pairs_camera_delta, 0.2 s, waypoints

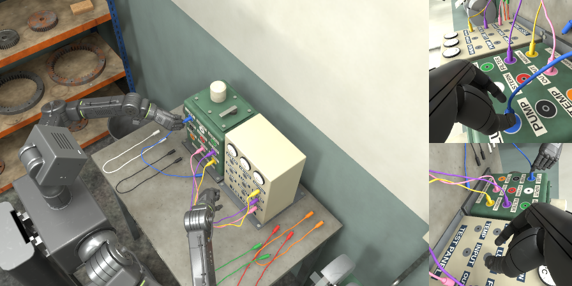R 12 201 1405, 62 20 76, -42 -73 53, 9, tips 13 24 105, 13 54 105, 6 36 62, -9 33 56, -18 33 50. L -131 -79 1607, 68 -7 73, -59 -65 48, 9, tips 12 -24 105, 13 -54 105, 6 -36 62, -9 -34 55, -18 -33 50. Base. Camera 1464, -1 -59 -81

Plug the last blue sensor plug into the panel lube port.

R: position x=-29 y=-17 z=+40 rotation rx=-0.1 ry=-0.2 rz=-0.3 grip=+1 thumb thumb_x=+0 thumb_y=+0 thumb_z=+0 index index_x=+0 index_y=+0 index_z=+0 middle middle_x=+0 middle_y=+0 middle_z=+0 little little_x=+0 little_y=+0 little_z=+0 | L: position x=-33 y=+2 z=-24 grip=-1 thumb thumb_x=+0 thumb_y=-1 thumb_z=-1 index index_x=+0 index_y=+0 index_z=+0 ring ring_x=+0 ring_y=+0 ring_z=+0 little little_x=+0 little_y=+0 little_z=+0 | base forward=+0 left=+0 turn_left=+0.0
